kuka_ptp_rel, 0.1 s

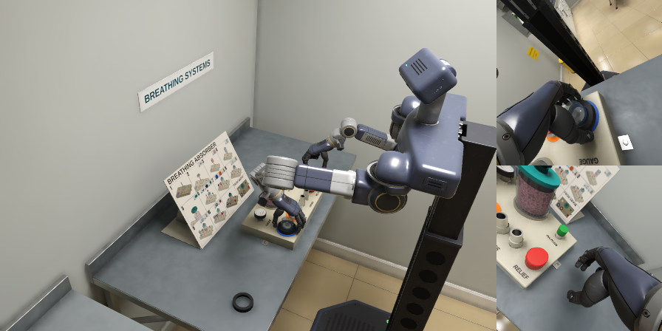R joints 96 45 -94 118 46 -70 2, 413 -280 929, 0 1 -100, 97 25 0, 50, tips 15 14 124, 24 79 125, 7 80 125, -9 40 66, -21 39 59. L joints 16 92 -129 72 -40 76 48, 393 98 887, 0 0 -100, 98 21 0, 73, tips 15 -3 124, 21 -90 125, 4 -91 126, -13 -90 122, -28 -91 108. Torso joints 628. Base. Camera 51 1197 1928, 35 -75 -56, -90 -44 3

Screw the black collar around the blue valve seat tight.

R: PTP_REL {A1 0.00, A2 -0.01, A3 -0.02, A4 0.05, A5 -0.05, A6 -0.03, A7 0.05}
L: PTP_REL {A1 1.82, A2 0.14, A3 0.13, A4 1.13, A5 1.21, A6 -2.25, A7 3.13}
L: GRIP(72.3)
L: SET_thumb({thumb_x -0.5, thumb_y -1.4, thumb_z 0.0})
